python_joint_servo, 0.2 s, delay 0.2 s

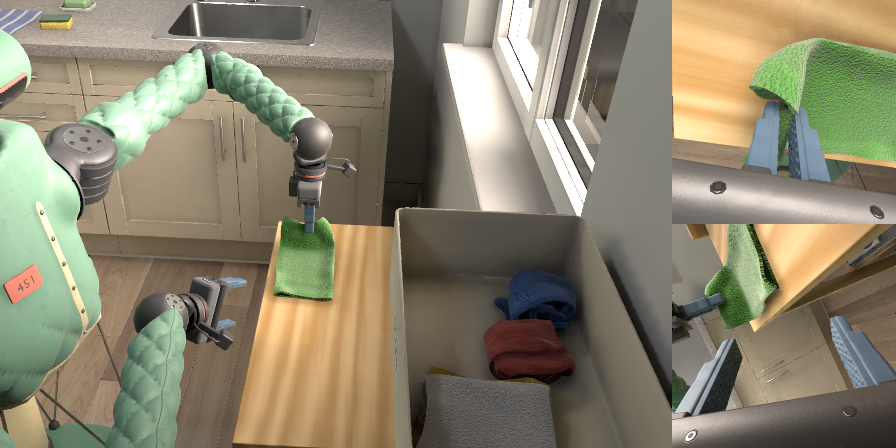R joints 85 31 -101 144 -155 43 153, 433 164 59, 21 85 -48, -11 -46 -88, 74. L joints 67 92 -65 135 95 -87 58, 486 456 63, 2 -8 -100, 26 -96 8, 10. Torso joints 463. Camera 897 -750 933, -23 79 -56, 96 29 3
right.servo_j([1.491, 0.534, -1.755, 2.506, -2.703, 0.748, 2.673])
right.gripper.move(0.074)
left.servo_j([1.175, 1.611, -1.129, 2.360, 1.655, -1.522, 1.014])
left.gripper.move(0.010)
torso.move(0.463)

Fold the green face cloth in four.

left.servo_j([1.206, 1.533, -1.082, 2.372, 1.680, -1.599, 1.091])
left.gripper.move(0.005)
